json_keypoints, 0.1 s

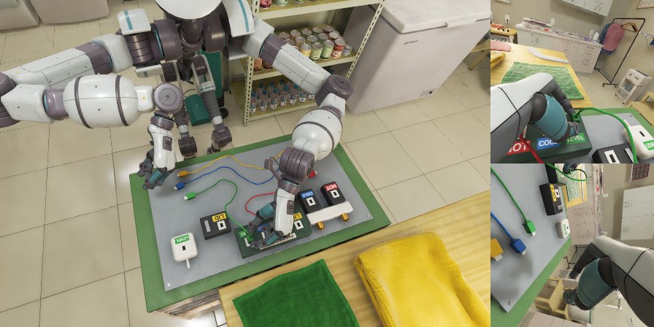R 621 -296 122, 7 -73 -68, 99 10 0, 14, tips 21 34 153, 23 82 155, 9 54 93. L 892 -46 74, 1 -71 -70, -100 2 -4, 3, tips 22 -42 153, 23 -77 155, 9 -55 81. Base. Camera 1080 -190 840, -48 24 -85, 37 93 5
{"right": {"points": [612.0, -208.4, 203.9, 603.9, -297.7, 122.4, 637.4, -294.3, 122.3], "thumb": [21.2, 34.1, 153.2], "index": [22.9, 82.1, 154.7], "middle": [9.0, 54.2, 93.0]}, "left": {"points": [890.6, 39.6, 158.0, 880.7, -45.4, 73.1, 904.1, -45.9, 74.1], "thumb": [21.8, -42.0, 152.9], "index": [23.5, -77.1, 154.8], "middle": [9.0, -54.7, 81.3]}, "base": [0.0, 0.0, 0.000]}

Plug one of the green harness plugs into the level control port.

{"right": {"points": [611.9, -208.3, 203.7, 603.7, -297.5, 122.2, 637.4, -294.1, 122.1], "thumb": [21.1, 33.5, 153.2], "index": [22.8, 81.9, 154.7], "middle": [8.9, 54.1, 92.3]}, "left": {"points": [890.6, 39.6, 155.0, 882.4, -45.4, 70.2, 902.4, -45.8, 71.0], "thumb": [22.8, -46.5, 151.8], "index": [24.6, -72.4, 153.6], "middle": [8.9, -54.7, 81.5]}}
